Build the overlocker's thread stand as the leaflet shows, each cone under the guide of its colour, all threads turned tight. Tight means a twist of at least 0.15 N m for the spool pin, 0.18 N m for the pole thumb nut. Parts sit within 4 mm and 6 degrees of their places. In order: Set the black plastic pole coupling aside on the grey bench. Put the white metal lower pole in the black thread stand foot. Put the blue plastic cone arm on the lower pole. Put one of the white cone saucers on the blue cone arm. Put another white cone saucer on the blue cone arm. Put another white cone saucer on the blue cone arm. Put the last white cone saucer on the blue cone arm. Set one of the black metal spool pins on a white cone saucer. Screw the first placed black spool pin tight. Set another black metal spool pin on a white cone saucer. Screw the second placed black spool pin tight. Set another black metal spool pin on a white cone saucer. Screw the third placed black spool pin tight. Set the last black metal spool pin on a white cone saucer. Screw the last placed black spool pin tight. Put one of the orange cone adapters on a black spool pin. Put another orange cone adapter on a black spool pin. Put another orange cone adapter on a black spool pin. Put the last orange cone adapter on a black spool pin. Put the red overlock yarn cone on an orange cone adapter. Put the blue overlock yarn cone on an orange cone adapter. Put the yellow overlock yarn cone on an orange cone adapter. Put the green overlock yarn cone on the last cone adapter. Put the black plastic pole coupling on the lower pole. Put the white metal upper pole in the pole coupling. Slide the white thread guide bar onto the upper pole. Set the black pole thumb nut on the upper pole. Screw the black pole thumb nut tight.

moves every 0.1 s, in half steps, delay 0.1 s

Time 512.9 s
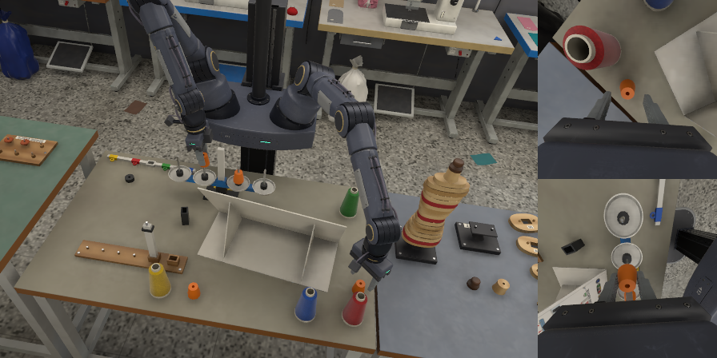C545 R460736510514599498514500599033e423612542 L586760415500600500440500580058e570666483

R499500502
R499510502
R499520502
R499536502
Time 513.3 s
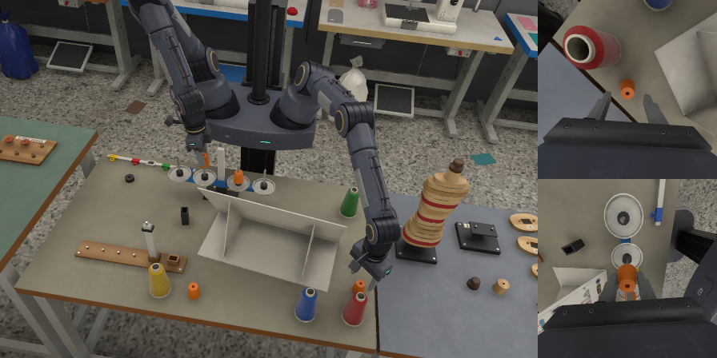C545 R460737510514599498514500599033e423613542 L586760415500600500440500580058e570666483

R499548502
R499546502
R499534502
R499522502
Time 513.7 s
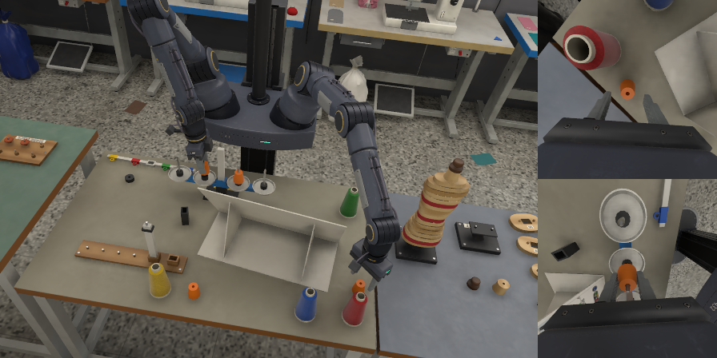C545 R460746510514599498514500599033e426617532 L586760415500600500440500580058e570666483

R497514501
hold
R499502502
hold
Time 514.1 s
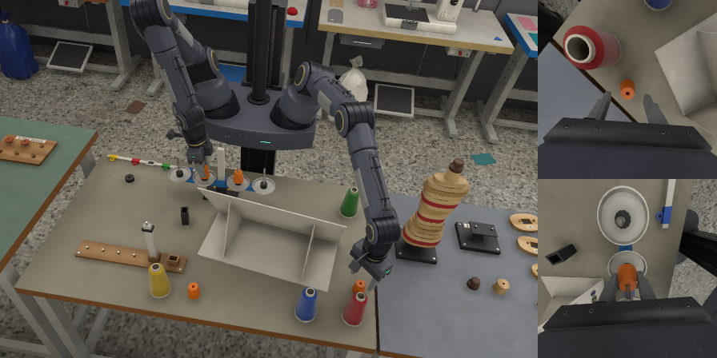C545 R460750510514599498514500599033e428619528 L586760415500600500440500580058e570665483

hold
hold
R499500502500500500517 L499510502
L499522502
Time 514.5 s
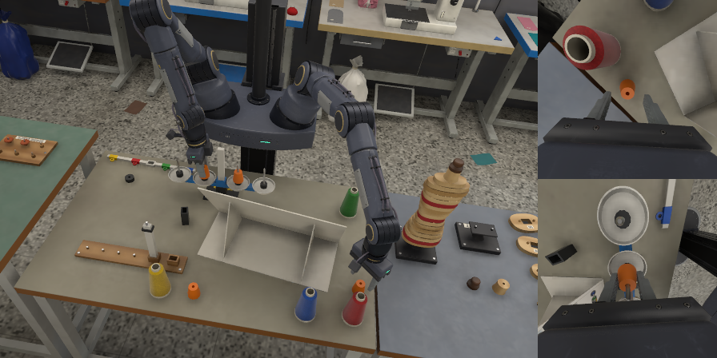C545 R460750510514599498514500599033e428619528 L586760415500600500440500580058e570666483

L499538504
L499544502
L499538502
R501496503 L499524502
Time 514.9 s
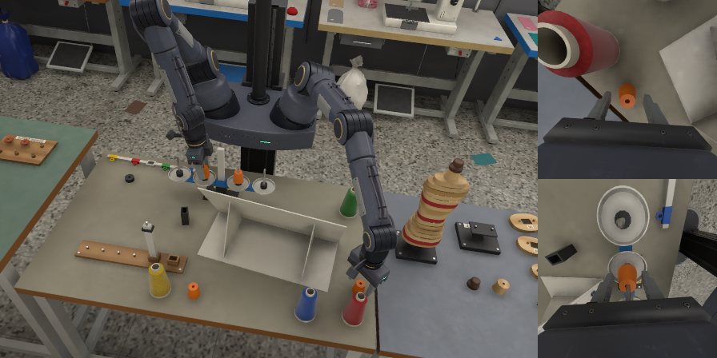C545 R460750510514599498514500599050e428619528 L586769415500600500440500580058e570671482

R499486502 L499510504
R499470502 L499500502500500500464
R499444504 L499498502
R497424503500500500510
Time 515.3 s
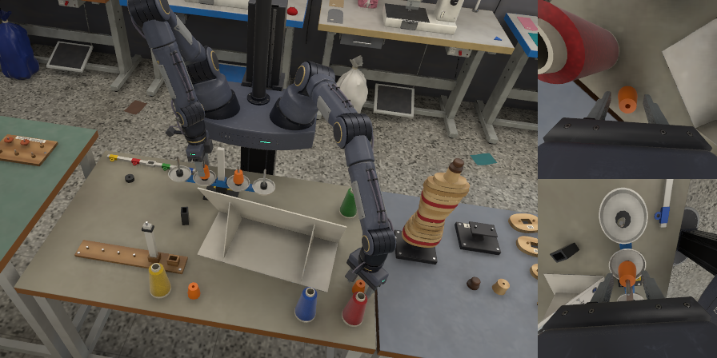C545 R460745510514599498514500599050e426617532 L586771415500600500440500580058e570674482

R482420497
R461430491499500502500
R432454481501500503500
R413476476500500504500
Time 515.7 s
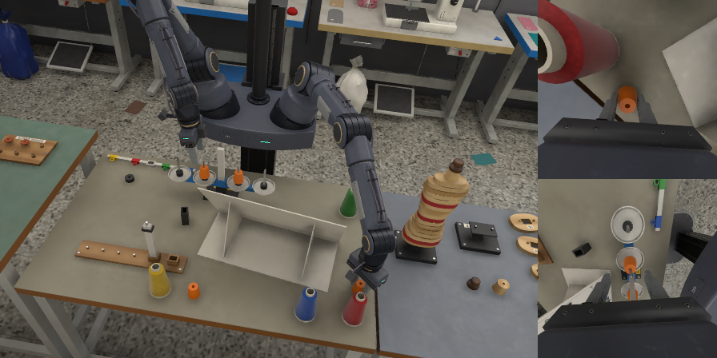C545 R454729508513599498514501599060e420611550 L586771415499600500440500580033e570674482

R403486474500500504500
R402486476500500504500
R402486476502500505500
R403486474501500507500
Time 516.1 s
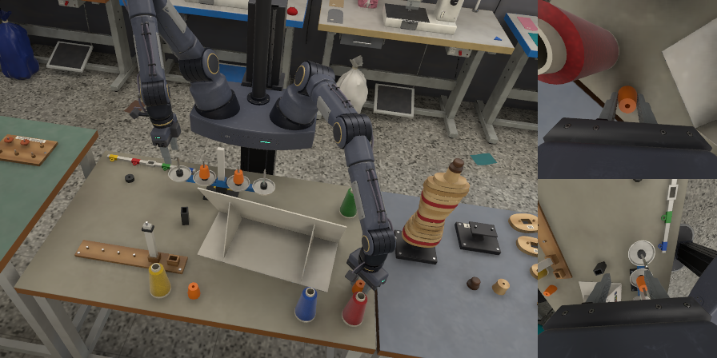C545 R433726502510600499514500599060e415611556 L586771415500600500440500580033e570674482

R403486474500500506500
R402486476500500506500
R400486475
R403486474500500504500
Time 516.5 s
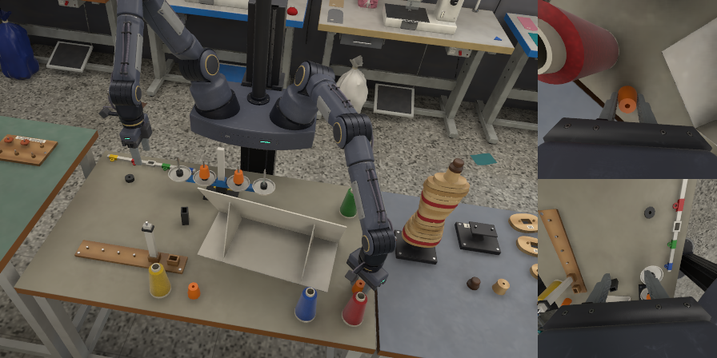C545 R412723496506600499514500599060e411613556 L586771415500600500440500580033e570674482

R401486473500502506500
R406486475500500506500
R408486476500500506500
R418488478500500504500
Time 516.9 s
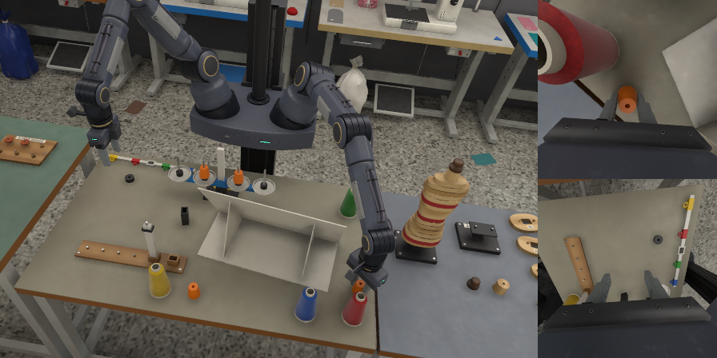C545 R390720490502600500514500599060e406616553 L586771415500600500440500580033e570674482

R438490483500500504500
R461494491
R484496498
R496498500
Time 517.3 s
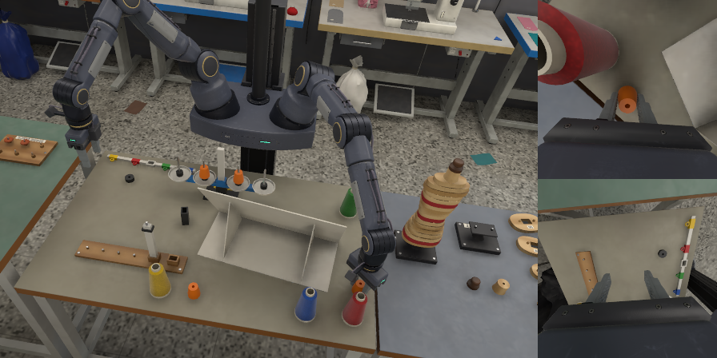C545 R378718486500600500514500599060e403620550 L586771415500600500440500580033e570674482

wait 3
R501498503
hold
R503498503
hold
hold
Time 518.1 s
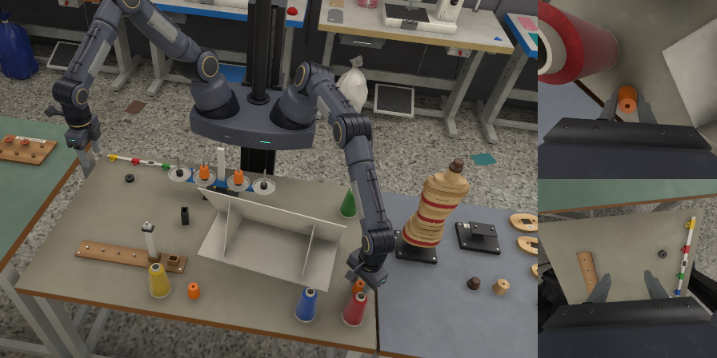C545 R379718486500600500514500599060e403620550 L586771415500600500440500580033e570674482

hold
L499482502
L501462503
R499498502 L501434503
L501410503
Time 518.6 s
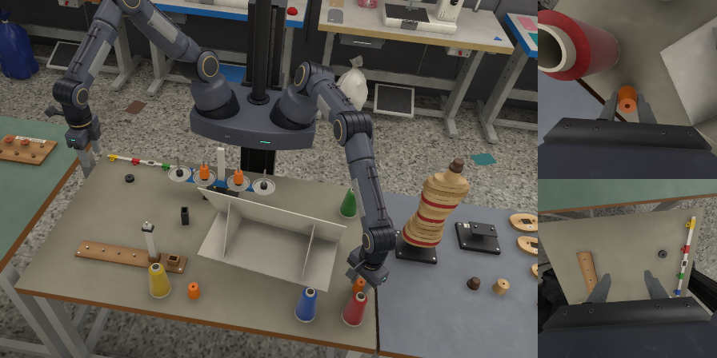C545 R379718486500600500514500599060e403620550 L586767415500600500440500580033e570671482

L499396502
L500392504
L501390503
L501390503
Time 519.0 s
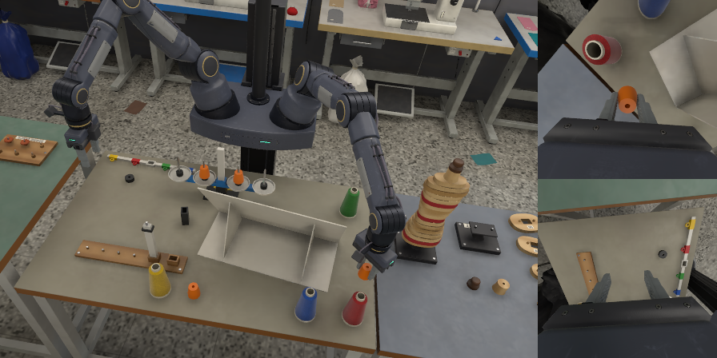C545 R378718486500600500514500599060e403620550 L586746415500600500440500580033e570657486

L499392502
L499392504
L496392509
L489396517
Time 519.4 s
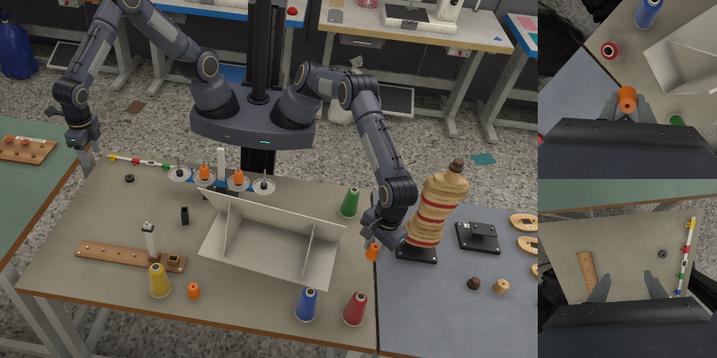C545 R378718486500600500514500599060e403620550 L586723415500600500440500580033e569646490

L472412538500506500500e479438535
L453434557500514500500e475420552
L440466573500520500500
L437496580500522500500
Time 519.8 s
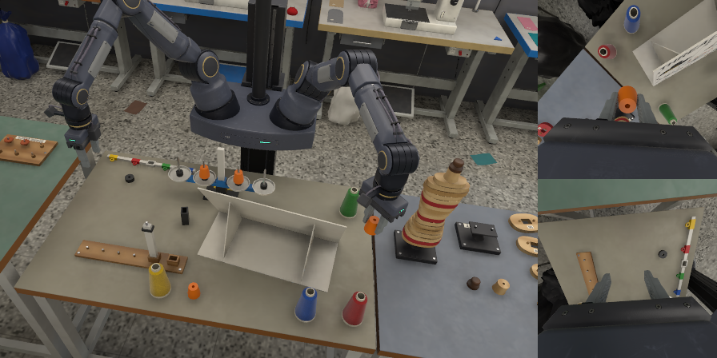C545 R378718486500600500514500599060e403620550 L579703422500600499444500583033e566632499

L431514584502522501500
L432522583502520501500
L434526583500520500500
L433524585500520500500
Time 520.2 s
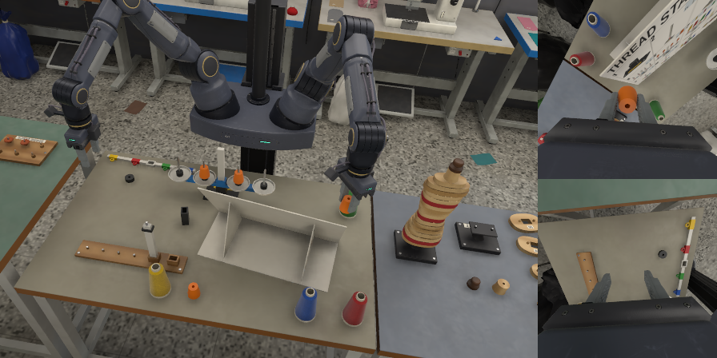C545 R378718486500600500514500599060e403620550 L565705439500600500458500591033e563618513

L433524585502520501500
L434526583502520501500
L435524582500520500500
L435524582500520500500
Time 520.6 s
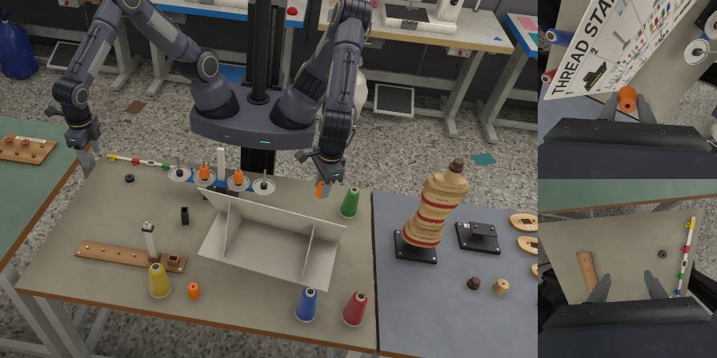C545 R378718486500600500514500599060e403620550 L550711457500600500473500596033e562611523

L434524583502520501500
L434524583502520501500
L435524582500518500500
L434524583500520500500
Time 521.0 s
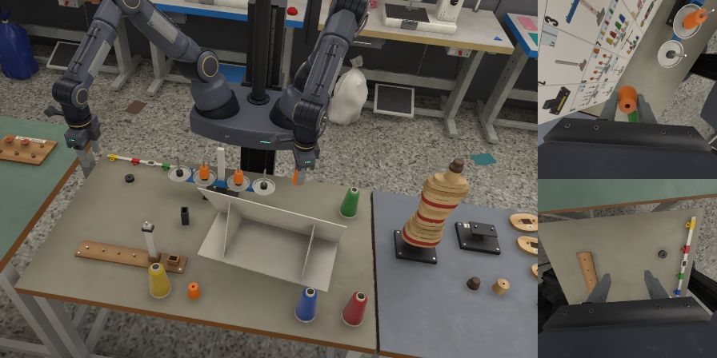C545 R378718486500600500514500599060e403620550 L535717475500600500487500599033e561607530

L435524582500520500500
L437524580500520500500
L439530577502520501500e458498502
L446536569502518501500
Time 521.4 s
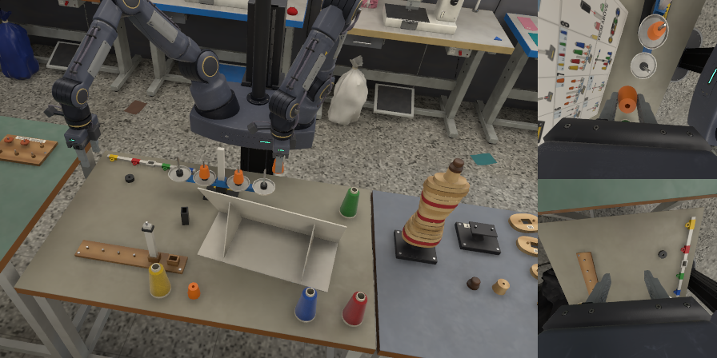C545 R378718486500600500514500599060e403620550 L520722493500600499503501600033e556606532

L468534541500514500500
L488532519499510502500
L500520504
hold
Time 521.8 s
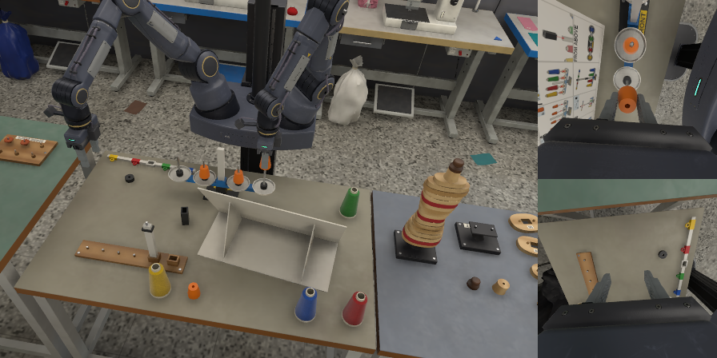C545 R378718486500600500514500599060e403620550 L512730503500600500514500599033e547607530

L502498501
hold
hold
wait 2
L504500500
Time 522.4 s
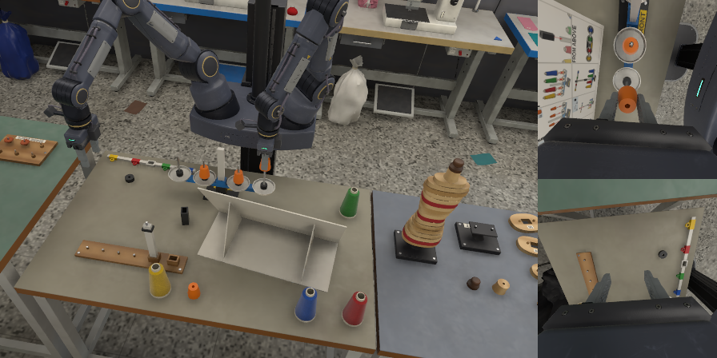C545 R378718486500600500514500599060e403620550 L512731502500600500514500599033e546607530

hold
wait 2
L501500503
L502504501
L502506501
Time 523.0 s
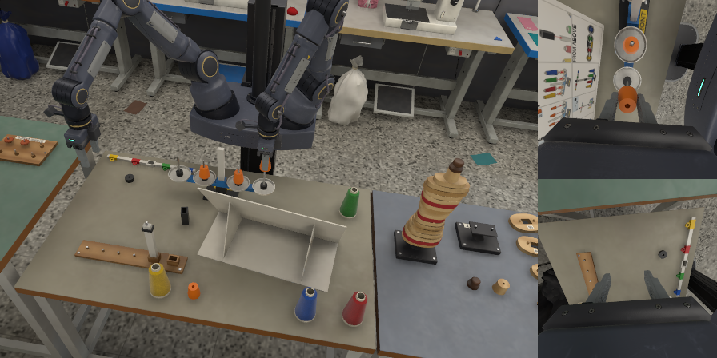C545 R378718486500600500514500599060e403620550 L512731502500600500514500599033e546607530

L502504501
L502506501
L501508503
L501510503
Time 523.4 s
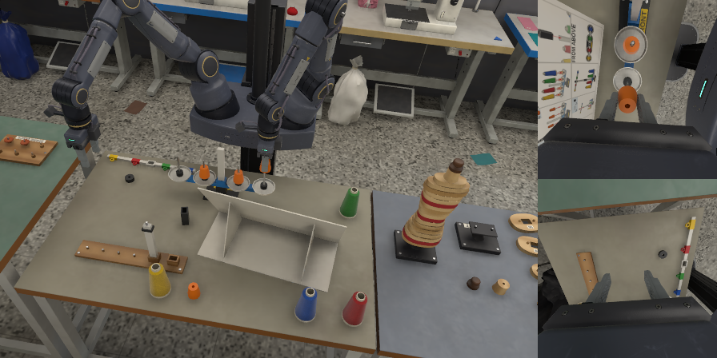C545 R378718486500600500514500599060e403620550 L512732502500600500514500599033e545608528

L501510503
L502510501
L504510501
L504508501
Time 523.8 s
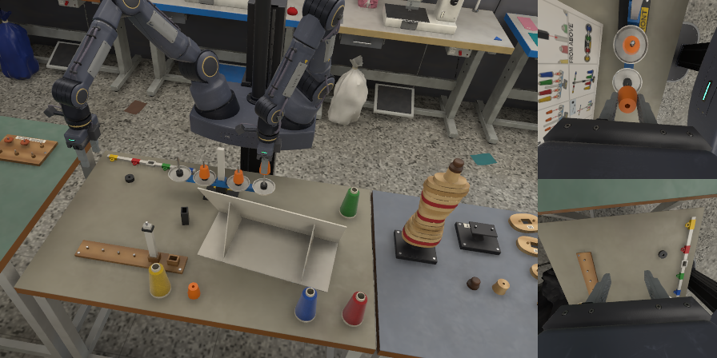C545 R378718486500600500514500599060e403620550 L512735502500600500514500599033e544609527

hold
hold
hold
L501510503
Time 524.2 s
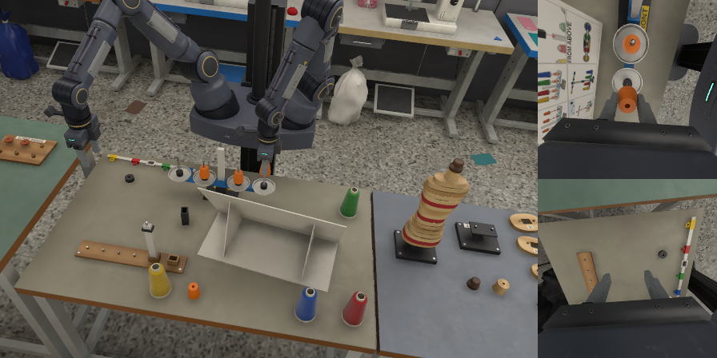C545 R378718486500600500514500599060e403620550 L512736502500600500514500599033e543609526

L501522503
L501538503
L502550501
L504546501
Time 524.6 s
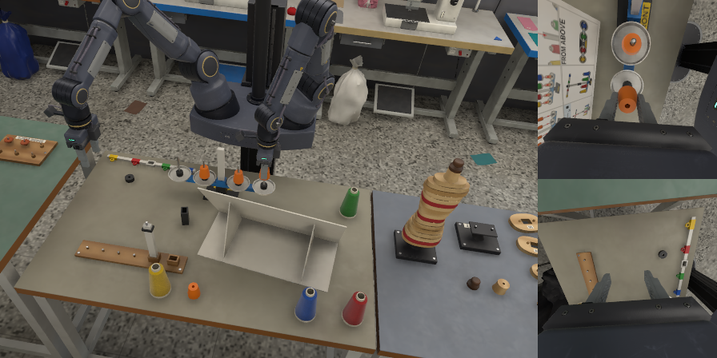C545 R378718486500600500514500599060e403620550 L512742502500600500514500599033e539611523

L503534503500500500500
L500522504
L501514503
L502506501
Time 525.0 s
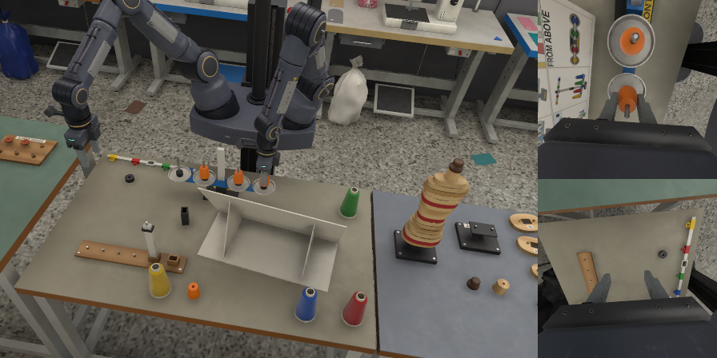C545 R378718486500600500514500599060e403620550 L512750503500600500514500599033e532616517

hold
hold
L503500503500500500517
hold
hold
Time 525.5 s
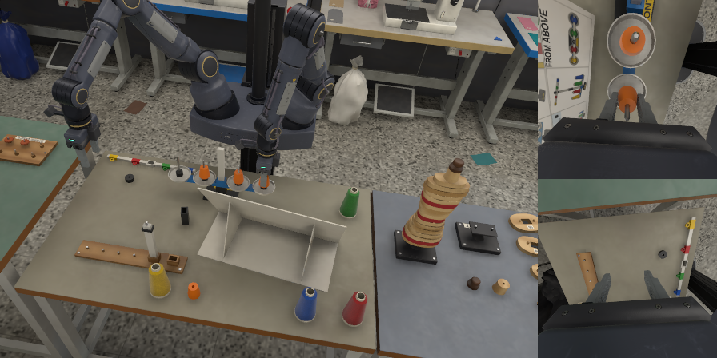C545 R378718486500600500514500599060e403620550 L512750503500600500514500599035e531617517

L502498501
L502496501
L502484501
L501466503
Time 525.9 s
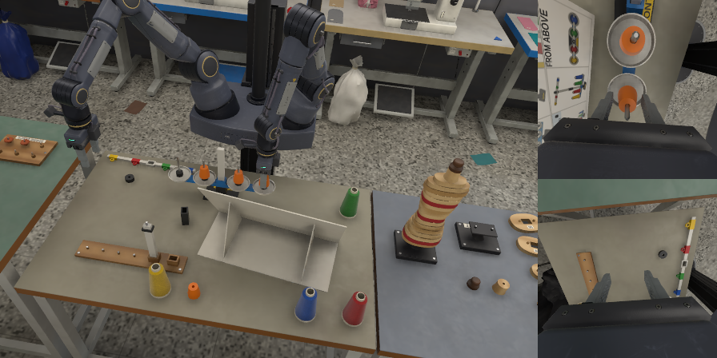C545 R378718486500600500514500599060e403620550 L512749502500600500514500599050e532617517

L501438503
L504416500500500500510
L519412486
L532420468
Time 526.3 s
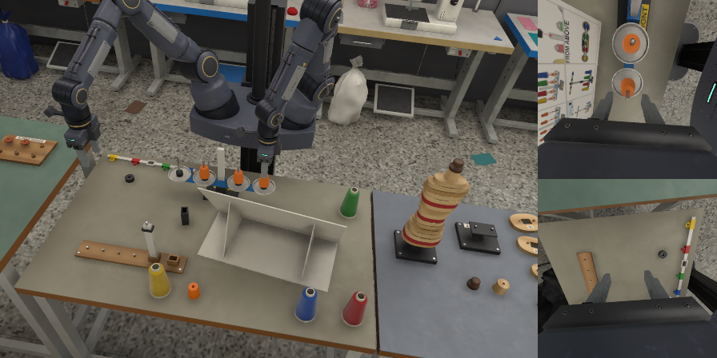C545 R378718486500600500514500599060e403620550 L513735502500600500514500599050e542610525

L549432449
L562444437
L567450434
L566450434
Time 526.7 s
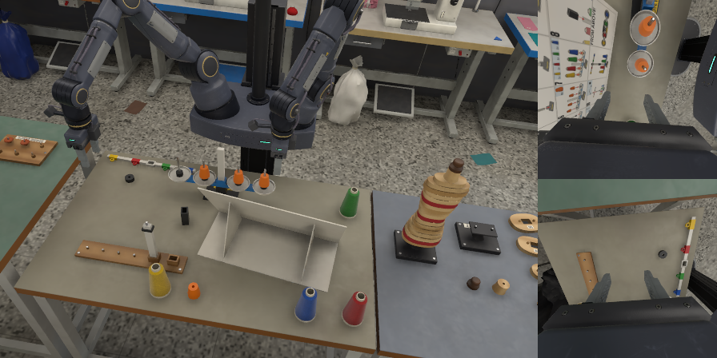C545 R378718486500600500514500599060e403620550 L524721490500600500514500599060e558606532

L566450434
L566452434
L566452432
L566452434
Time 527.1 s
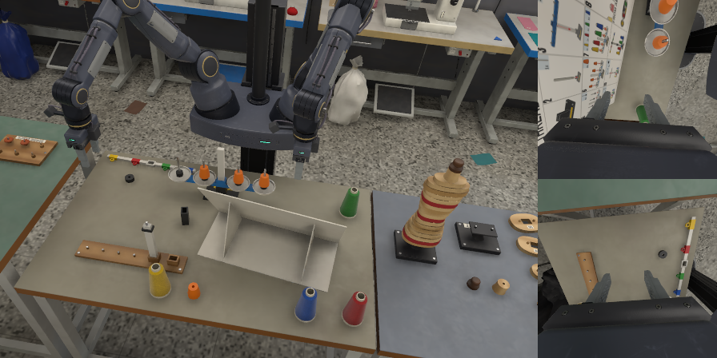C545 R378718486500600500514500599060e403620550 L538710475500600500514500599060e565607534

L562452437
L558454441
L543468457e496506483
L528482474
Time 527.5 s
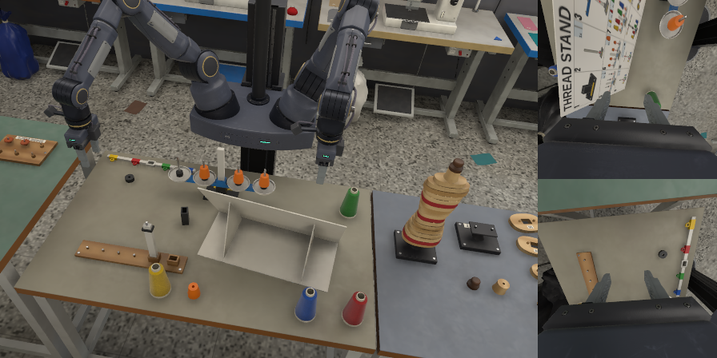C545 R378718486500600500514500599060e403620550 L551700462500600500514500599060e568608531

L513490488
hold
hold
hold
hold
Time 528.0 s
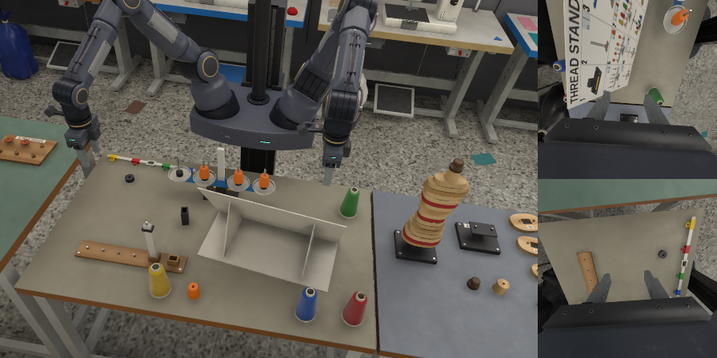C545 R378718486500600500514500599060e403620550 L554698459500600500514500599060e567608530

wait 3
B503503500
B513511500
L502500501 B525521499
B533528499
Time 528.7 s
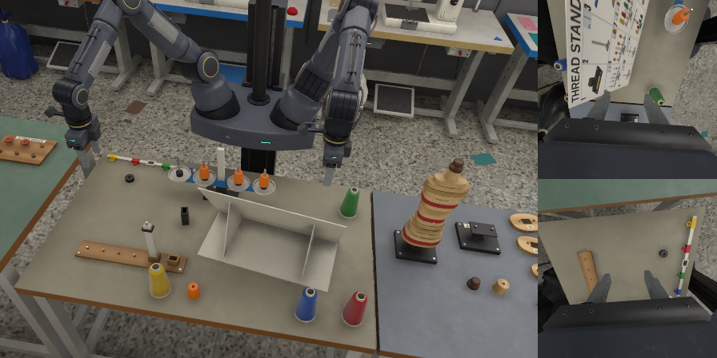C545 R379718485500600499514500599060e404620548 L555698458501600500514500599060e569609527

B533529500
B526522500
B514512500
hold
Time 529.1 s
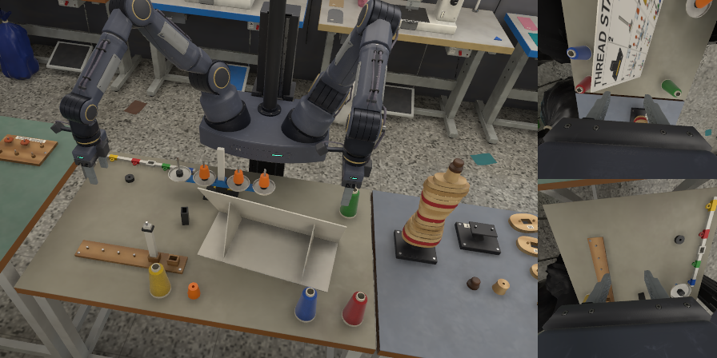C545 R390718468500600500514500599060e414620533 L565699441500600500514500599060e578608513

hold
hold
hold
hold
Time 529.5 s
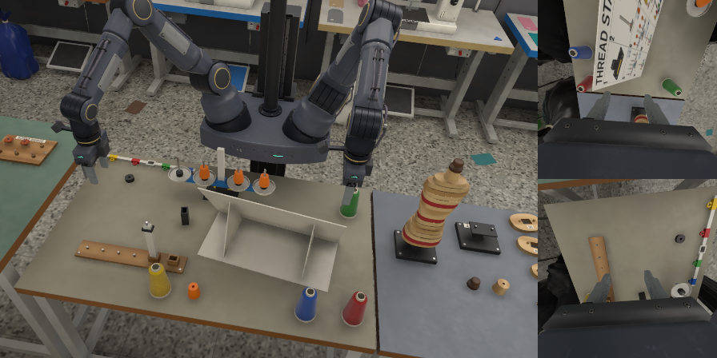C545 R390718469500600500514500599060e415620532 L565698441500600500514500599060e579608512

hold
hold
R501498503
hold
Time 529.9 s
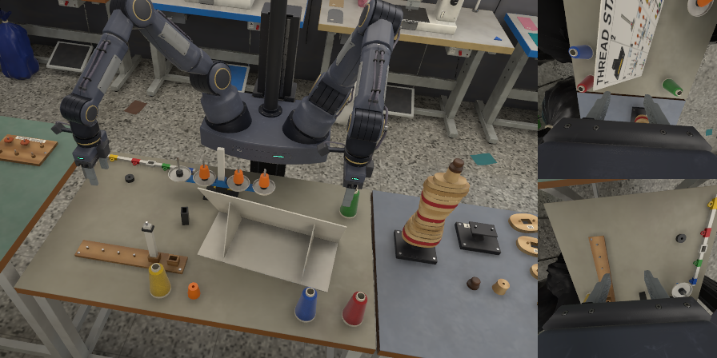C545 R390718468500600500514500599060e415620532 L565698441500600500514500599060e579608512

R502498501500500500497
R509498495500498500497
R520500487500496500500
R541500469500492500500
R563502450500488500500
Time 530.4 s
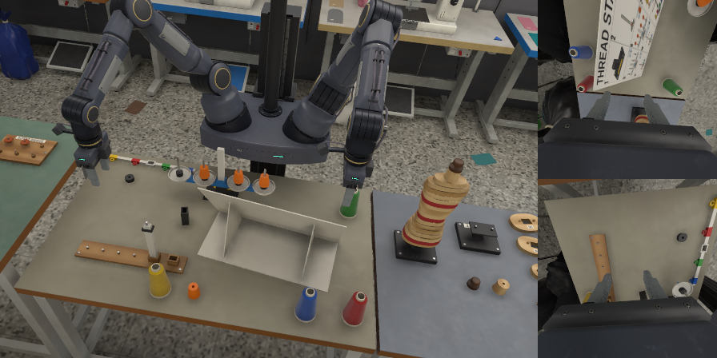C545 R392718467500600500513500599057e415621531 L565698441500600500514500599060e579608512

R577502438500484500500
R583502432500482500500
R583502434500484500500
R583502432500484500500
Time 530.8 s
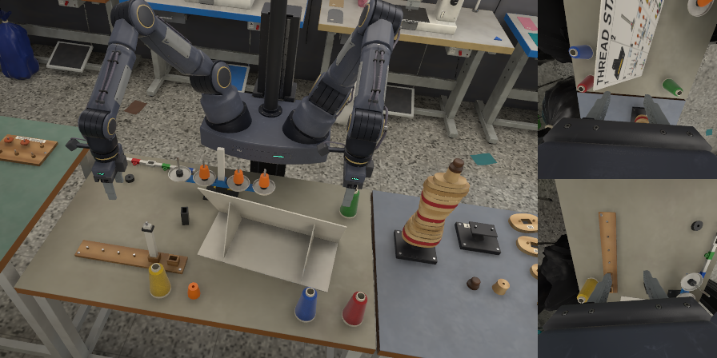C545 R407719454500600500501500600057e418623522 L565698441500600500514500599060e579608512

R583502432500484500500
R584502430498482499500
R583502432498482499500
R583502432497484501500
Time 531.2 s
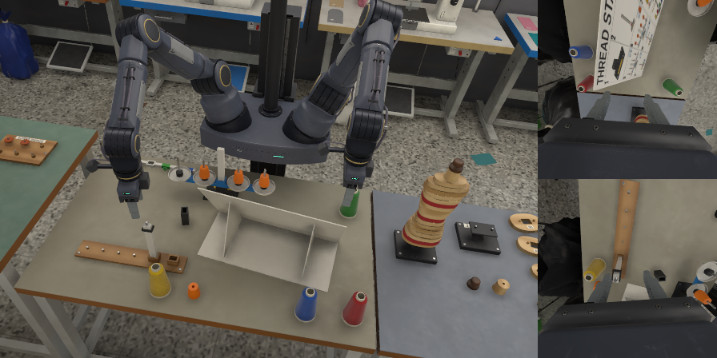C545 R426720438500600501488499599057e424628509 L565698441500600500514500599060e579608512

R583502432499484502500
R583502432500482500500
R583510432498482499500
R580522435498480499500
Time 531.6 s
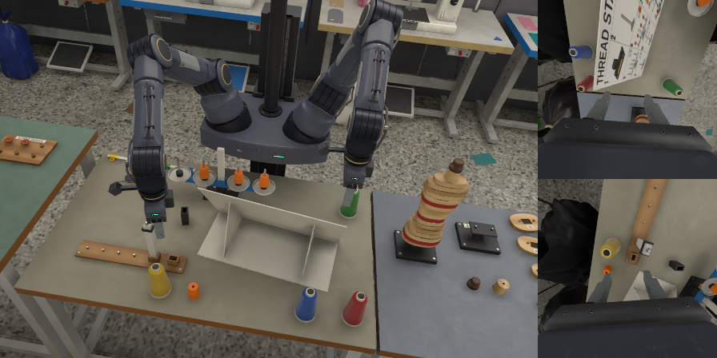C545 R444721423500600501476499597057e433636496 L565698441500600500514500599060e579608512

R571542442500482500500
R561564451500488500500
R541584467498494499500
R523598481
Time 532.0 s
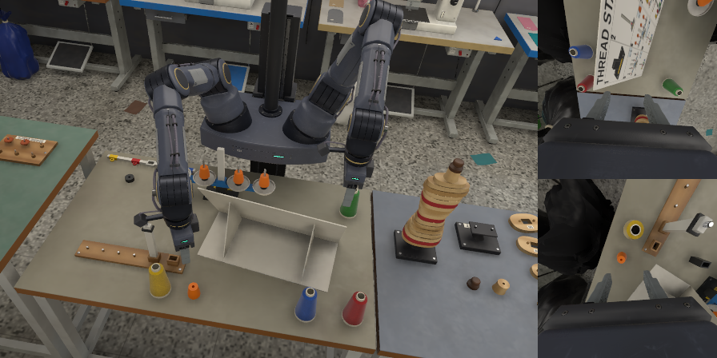C545 R460730410500600501464499593057e445650484 L565698441500600500514500599060e579608512

R509604493
R502600501
R499578502
R499554502
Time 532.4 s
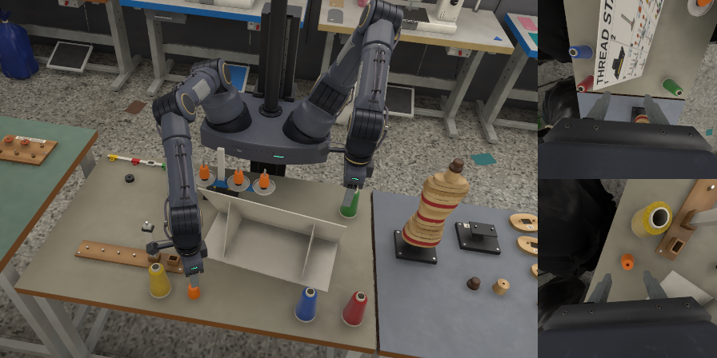C545 R463752407500600500463500593057e448664478 L565698441500600500514500599060e579608512

R499528502
hold
R499498502
hold
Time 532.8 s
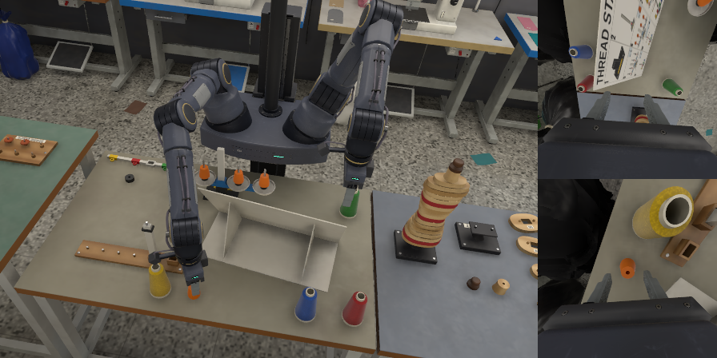C545 R463760407500600500463500593057e448669477 L565698441500600500514500599060e579608512

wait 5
R499510504
R499522504
R499536504
R499544502
